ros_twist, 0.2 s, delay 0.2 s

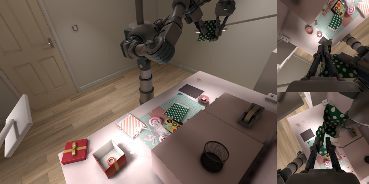R 426 -73 593, 49 33 -81, 65 -76 8, 17. L 504 -86 592, 0 0 -100, -96 -27 0, 2. Base. Camera 529 -957 817, -44 67 -60, 87 49 -9

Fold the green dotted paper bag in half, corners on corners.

right_twist: {linear: {x: 0.014, y: 0.004, z: -0.007}, angular: {x: 0.43, y: -0.40, z: 0.15}}
right_gripper: {position: 0.017}
left_twist: {linear: {x: 0.000, y: -0.003, z: 0.000}, angular: {x: -0.01, y: -0.01, z: 0.18}}
left_gripper: {position: 0.000}
cmd_vel: {linear: {x: 0.000, y: 0.000}, angular: {z: 0.00}}
